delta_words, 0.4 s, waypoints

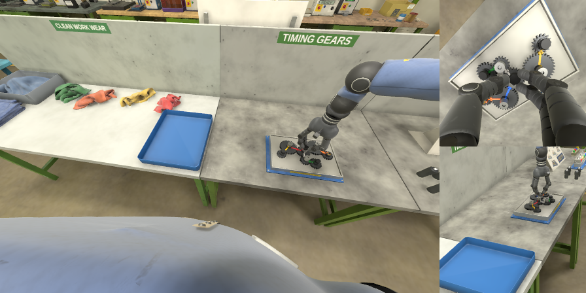R 442 599 432, 0 100 -1, -63 0 78, 13, tips 0 -17 177, 15 19 178, -15 17 178. Base. Camera 717, 0 81 58, 100 1 0

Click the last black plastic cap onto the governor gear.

R right 112 up 7 near 3 ccw 2 close 13t500507497i500494498m500496499 B500500500
